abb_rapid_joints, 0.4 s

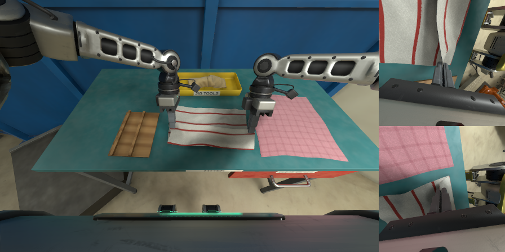R joints 92 46 -109 97 110 -90 141, 366 -224 918, -45 0 -89, -89 5 45, 2. L joints 100 16 -121 85 -54 76 -39, 388 62 917, -41 -1 -91, -91 8 41, 2. Torso joints 437. Base. Head 0 55. Camera 112 0 1299, 57 0 -82, 0 -100 0
T_ROB_R: MoveAbsJ [92.0,46.0,-109.1,96.9,109.5,-90.1,140.6], vmax, fine, tool0;
T_ROB_R: g_MoveTo 2.2;
T_ROB_L: MoveAbsJ [100.0,15.9,-120.6,85.0,-54.3,75.7,-39.3], vmax, fine, tool0;
T_ROB_L: g_MoveTo 1.9;
Set_torso [436.7];
Set_base [0.0,0.0,0.0];
Set_head [-0.1,55.0];

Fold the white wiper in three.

T_ROB_R: MoveAbsJ [87.5,39.2,-109.4,82.4,112.2,-93.4,134.5], vmax, fine, tool0;
T_ROB_R: g_MoveTo 5.3;
T_ROB_L: MoveAbsJ [91.9,9.6,-119.8,65.8,-50.1,85.4,-49.1], vmax, fine, tool0;
T_ROB_L: g_MoveTo 0.0;
